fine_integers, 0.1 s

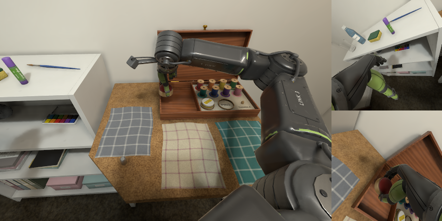R 505 -295 98, -4 -13 -99, 93 -37 1, 50, tips 15 12 124, 24 77 125, 6 77 125, -10 43 56, -22 41 51. L 499 251 185, 0 0 -100, -100 0 0, 96, tips 15 12 123, 21 -106 124, 4 -106 125, -13 -107 122, -28 -104 102. Base. Head -31 43. Camera 93 -43 428, 62 -38 -68, -52 -85 0
50543,-29518,9796,25287,17118,-1620,5012,1483,1200,12441,2358,7720,12530,645,7704,12542,-987,4283,5583,-2176,4150,5117,49914,25066,18513,22194,-22196,-9,9600,1508,1200,12308,2108,-10566,12424,400,-10619,12530,-1252,-10691,12154,-2812,-10438,10221,0,0,0,-5472,7525

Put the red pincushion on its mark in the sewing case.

48008,-33220,9792,26276,15674,-1692,3512,1596,3075,12206,2251,6713,12447,637,6801,12339,-999,4310,5564,-2116,4067,5191,49905,25066,18522,22197,-22196,-17,9600,1508,1200,12309,2108,-10565,12424,400,-10618,12530,-1252,-10690,12154,-2812,-10438,10221,-4,4,0,-5465,7527
